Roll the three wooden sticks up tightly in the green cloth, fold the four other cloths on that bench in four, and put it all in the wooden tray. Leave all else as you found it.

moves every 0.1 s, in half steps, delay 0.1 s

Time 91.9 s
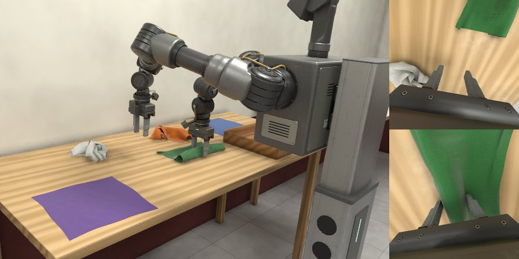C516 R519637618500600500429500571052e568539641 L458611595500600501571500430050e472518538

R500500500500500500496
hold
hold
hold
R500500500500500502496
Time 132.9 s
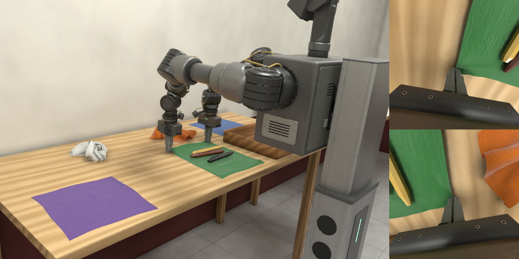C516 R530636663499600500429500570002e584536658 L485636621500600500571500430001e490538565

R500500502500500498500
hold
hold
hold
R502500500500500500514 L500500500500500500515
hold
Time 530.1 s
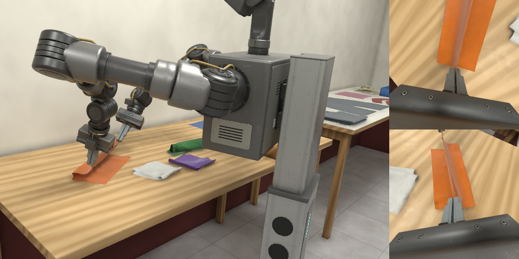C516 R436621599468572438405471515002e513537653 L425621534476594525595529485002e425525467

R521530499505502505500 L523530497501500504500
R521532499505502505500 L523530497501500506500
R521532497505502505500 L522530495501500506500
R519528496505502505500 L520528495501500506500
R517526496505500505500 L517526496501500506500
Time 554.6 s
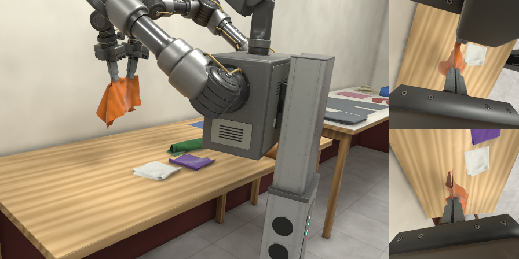C516 R446555593488598483582500443002e514487628 L436555578514597520582500443002e447488504

R501494504 L504494501500494500500
R501496502502496500500 L502498500502496499500
R502498500 L500502500505498497500
L501506502510500494500
L501510502515502491500
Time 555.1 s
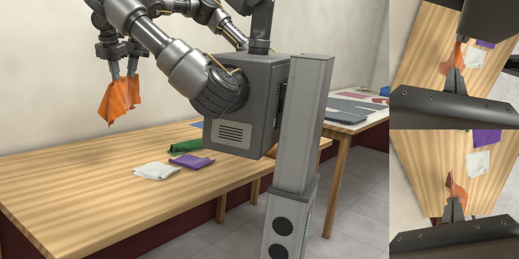C516 R447554594489598483584500447002e515486628 L437554579514596522585500447002e447488502

L501514502520500486500
L500516502522500485500
L501518502524500485500
L501516502524500485500
L503516505522500485500
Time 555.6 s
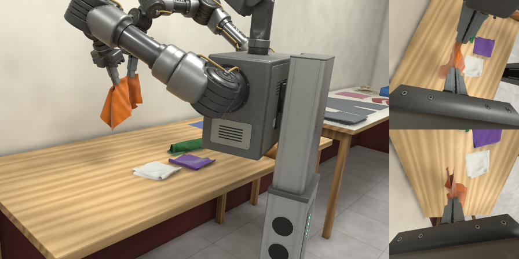C516 R446554594489598483584500446002e515486628 L437558579524589539584500446002e437498492

R500500500 L503514505522500485500
L505516505522500485500
L505514505524500485500
L504514507522500487500
L504512507519500488500
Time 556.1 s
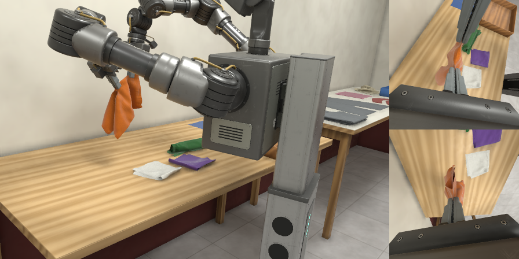C516 R446554594489598483584500446002e515486628 L438562581535576555584500446002e429512481

L504510507515500489500
L503508505513500491500
L503506503510500494500
L502504500507500498540
L502500500502500499540
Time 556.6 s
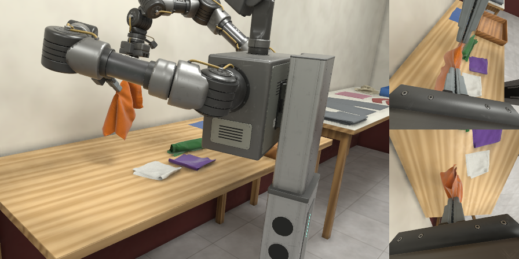C516 R446554594489598483584500446002e515486628 L438564582540566564584500446002e426522475

L500500500500500500540
L502500500500500500540
L500500500500500500529
hold
hold
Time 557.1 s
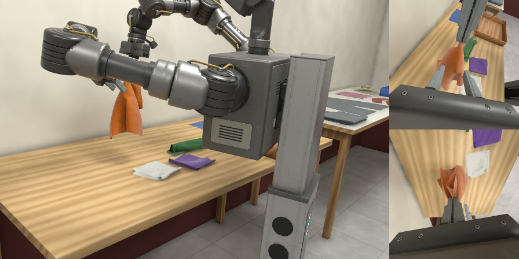C516 R446554594489598483584500446002e515486627 L438564582541565564584500446044e426522475

hold
hold
hold
hold
hold
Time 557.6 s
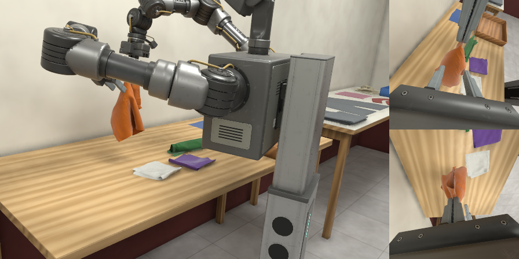C516 R446554594489598483584500446002e515486627 L438564582541566564584500446044e426522475

hold
hold
hold
hold
hold
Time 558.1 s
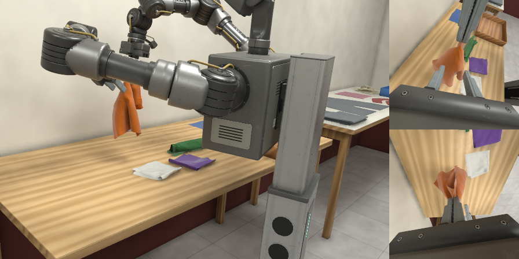C516 R446554594489598483584500446002e515486627 L438564582541566564584500446044e426522475

L497498495
L493498488502500499500
L485494476505500497500
L480494464507500496500
L472490454510500494500
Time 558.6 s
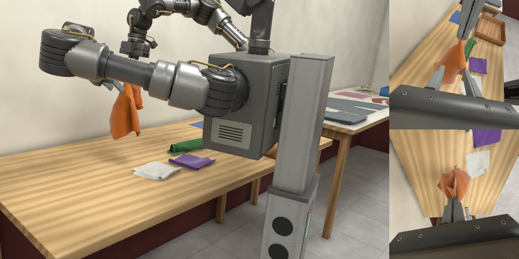C516 R446554594489598483584500446002e515486628 L436563578542563566584500446044e425524470

L467490449510500494500
L466490446510500492500
L468494447510500492500
L470504447510500492500
L472516448510500494500
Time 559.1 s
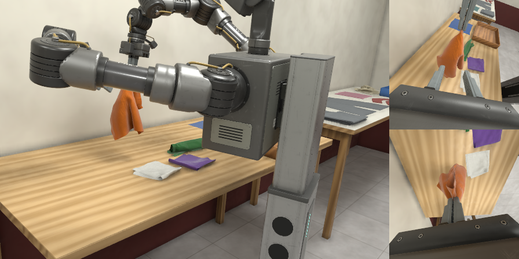C516 R446554594489598483584500446002e515486628 L428562564545554571585500447044e426529456

L475528451510500494500
L478536455510500494500
L479542458510500494500
L479544458508500494500
L481544458507500496500
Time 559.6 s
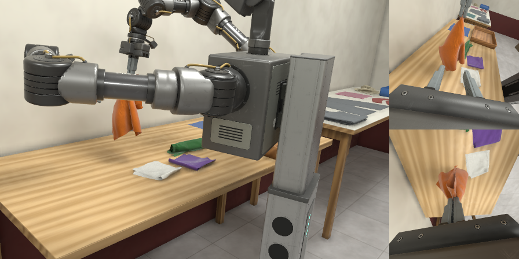C516 R446554594489598483584500446002e515486628 L422570554547547575585500447044e427536447

L481544458507500496500
L481544458509500496500
L481542458508500494500
L483540461508500494500
L484536465507500496500
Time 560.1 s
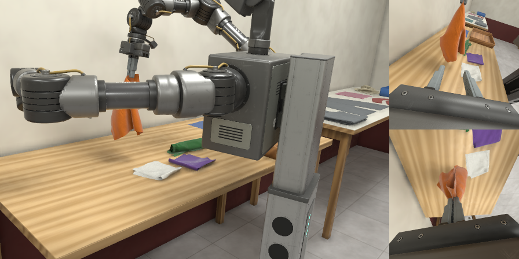C516 R446554594489598483584500446002e515486628 L417582542549538578585500447044e429545438

L487532470505500497500
L491524477505500497500
L495516486
L496510491
hold
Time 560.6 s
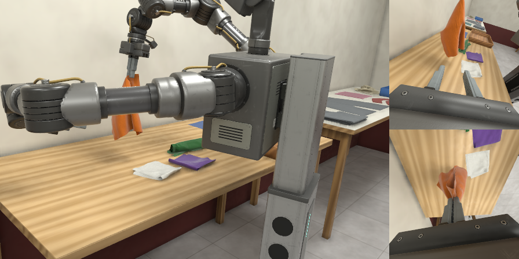C516 R446554594489598483584500446002e515486628 L415587537550534579585500447044e430548436

hold
hold
hold
hold
hold
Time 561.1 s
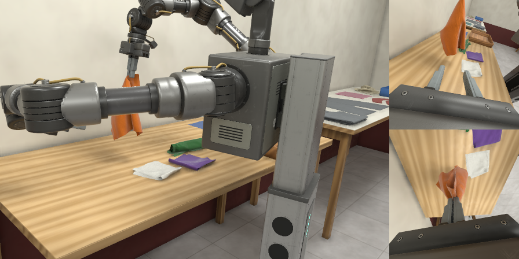C516 R446554594489598483584500446002e515486627 L415588537550535579585500447044e430548436

L500498502
hold
hold
hold
hold
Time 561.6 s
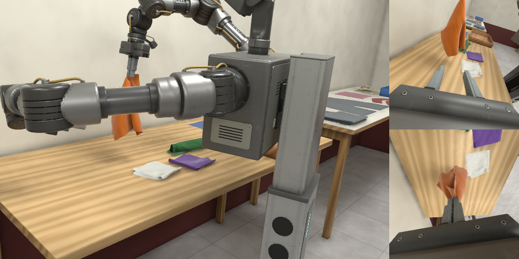C516 R446554594489598483584500446002e515486627 L414588537550535579585500447044e430548436

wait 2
R500498500500498500500 L502500500
R500496498500494502500 L502500500502500499500
R501492496503488503500
R499488496505482505500 L500502500502502499500
R497484495505478505500 L502500500505502497500
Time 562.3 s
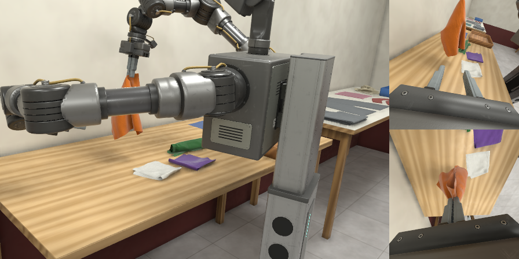C516 R446553594488598484587502451002e515484626 L415588537550533580585500447044e430549436

R498482493506476508500
R498482493506474508500 L502500500505500497500
R499482494506474508500 L502500500505500497500
R499482496506474508500 L504502501505500497500
R497482495506474508500 L501500502505500497500
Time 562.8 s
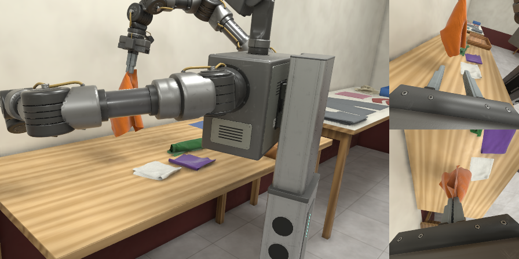C516 R446549592486598485595509469002e516481624 L415588537552529580584500446044e431551436

R498482493506474508500 L501500502505502497500
R498482493506474508500 L502500500505502497500
R498482493506474508500 L502502500505500497500
R498482493506474508500 L502500500505500497500
R498482493506474508500e514482487 L503500503505500497500
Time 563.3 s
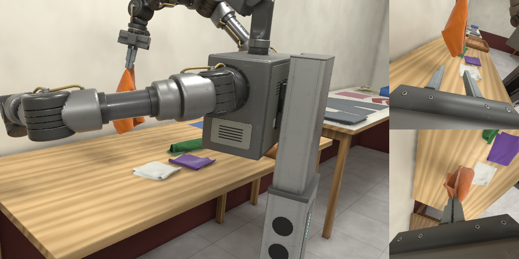C516 R445545591482598487598517492002e518478621 L415588538553525581584500445044e431553436

R498480493506474508500 L503500503505500497500
R499480496506474508500 L504502501503500497500
R497482495506474508500 L502500500505502497500
R497482495506474508500 L501500502505502497500
R498482493506474508500 L501500502505502497500
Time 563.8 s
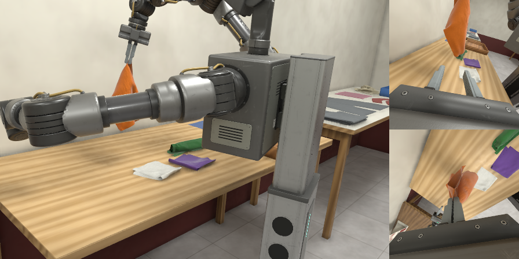C516 R444540589479597489596523516002e521474619 L416588538554520582583500445044e431556436

R498482493506474508500 L502502500505500497500
R498482493506474508500 L502502500505500497500
R498482493506474508500 L502500500505500497500
R499482494506474508500 L501500502505500497500
R499482496506474508500 L501500502505500497500
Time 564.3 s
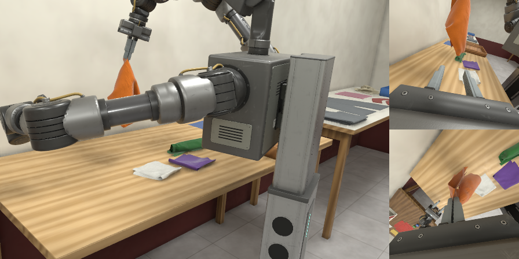C516 R444536588475596489588528539002e523471617 L416589538555515582583500444044e431558437

R497482495506474508500 L502500500505502497500
R498482493506474508500 L502500500505502497500
R498482493506474508500 L502502500503500497500
R498482493506474508500 L502500500503500497500
R499484496506478508500 L502500500505500497500
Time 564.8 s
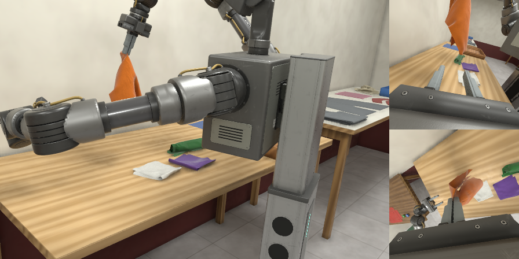C516 R443531586471595488575530559002e526469615 L417589538556511582583500444044e432561437

R499488496504482507500
R499490498503486505500 L501500502502500499500
R500492498501490502500
R500496500502494500500
R500498500
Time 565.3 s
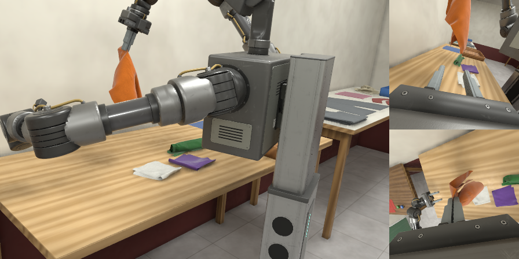C516 R443528585468594487563531571002e528467615 L417589539556508582583500444044e432562437

hold
hold
hold
hold
hold
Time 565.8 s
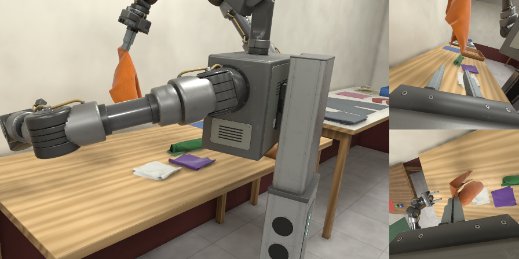C516 R442528585469594487563531572002e528467615 L417589539556508582583500444044e432562437

hold
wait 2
R502500500500496500500
R502502499500492500500 L502498500
R502504499501486502500 L502496499
R502506500501480502500 L502494499
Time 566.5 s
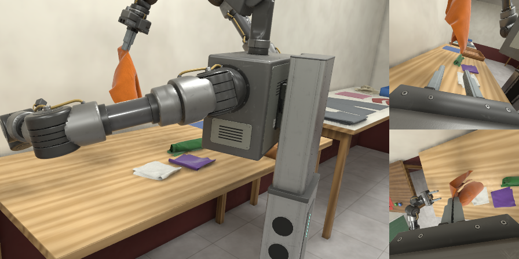C516 R443528585469594486560531574002e528467615 L417589539556508582583500444044e432562437

R504508501502474500500 L502494499
R506510499502470500500 L504492501
R506510499502468500500 L504492501
R506510499502468500500 L504492499
R504510499502468500500 L504492499
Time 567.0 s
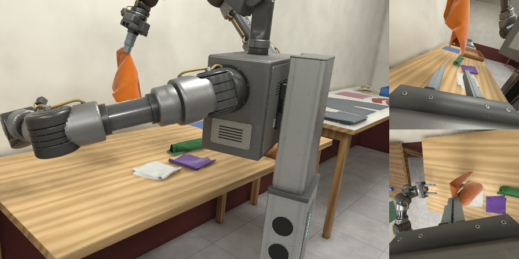C516 R444531585473594480537529588002e528468618 L418587539556508582583500444044e432562436

R504510499502468500500e500500500 L504492499
R504510499502468500500 L504492501
R504510499502468500500 L504492501
R504510499501468502500 L504492499
R504510499501468502500 L504492499500500500497
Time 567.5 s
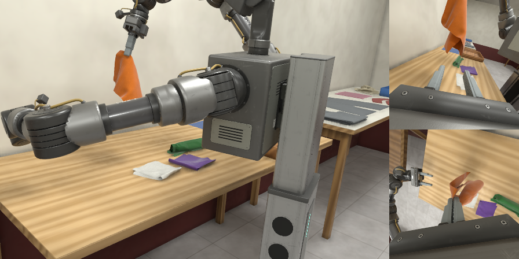C516 R445533585478594475514528595002e527468618 L419585539556508582583500444044e433561435

R506510499502468500500 L502492499500500498497
R506510499502468500500 L504492501500500498497e499492496
R504510499502468500500 L504494499500500500500e499490494
R504510499504468501500 L504492499
R506510499504468501500 L502492499
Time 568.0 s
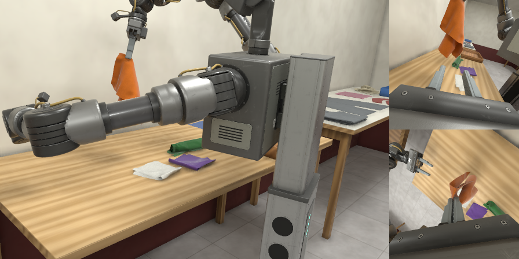C516 R446536584485595472487526595002e526469618 L420583538556507582582500443041e433560434

R504508499501468502500 L502490500
R504508499501470502500 L504492501
R504510499502468500500 L504492501
R506510499502468500500 L504492499
R506510499501468502500 L504492499
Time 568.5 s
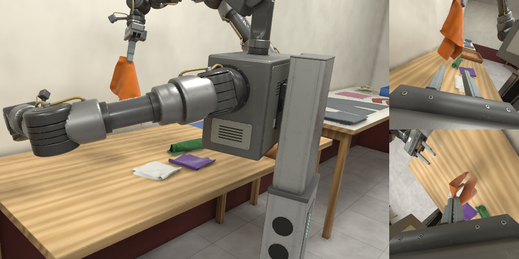C516 R447539584492595470460524589002e524470615 L420581538556507582583500444041e433559433

R504510499501470502500 L504492499
R506510499500468502500 L504492499
R504510499500468502500 L504492499
R504510501501468502500 L502492500
R504508499501468502500 L504492501
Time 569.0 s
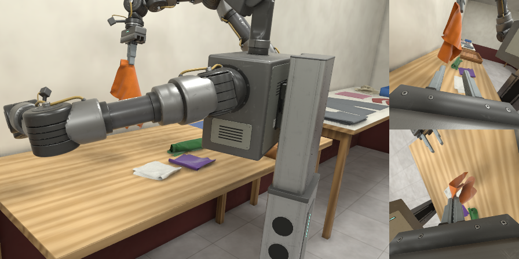C516 R448541584498595469437523574002e522470614 L421579538556507582583500444041e434559432

R506508499501468502500 L504492499
R506510499500468502500 L504492499
R506510499500468502500 L502492499
R504510499501468502500e489506493 L502492500
R504510499501468502500e487506493 L504492501
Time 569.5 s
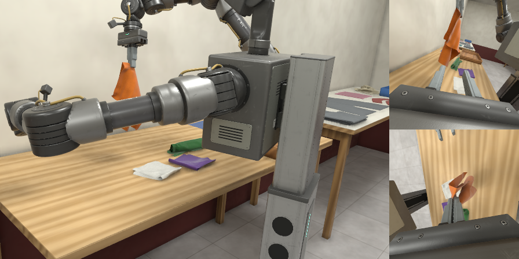C516 R449544584505595470418521554002e520471611 L422577538556507582583500444041e434559431

R505510497501468502500e488506489 L504492499
R504510499501468502500e491504485 L504492499
R504510499501468502500e494502484 L504492499
R506508499500468502500 L504492499
R506508499500470502500 L504492501
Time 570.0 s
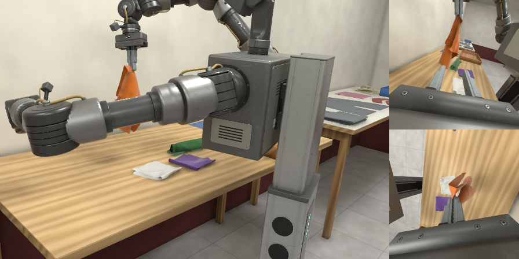C516 R450546583511596474406518529002e518472608 L423576538556507582583500444041e434558430

R504508499500474502500 L504492501
R504508501501478502500
R504506501502482500500 L502496499
R502504499500488500500
R500502498500492500500 L502498500
